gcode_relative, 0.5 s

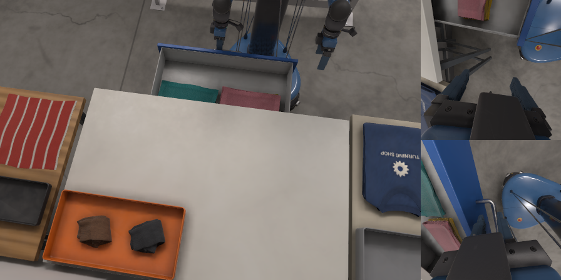R 226 -233 788, 19 0 -98, -98 0 -19, 28. L 315 209 896, 30 0 -95, -95 0 -30, 94. Base. Camera 1115 -135 2039, -31 -6 -95, -14 99 -1

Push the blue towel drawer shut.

T1 G91 G1 X0.3 Y-0.1 Z-16.6
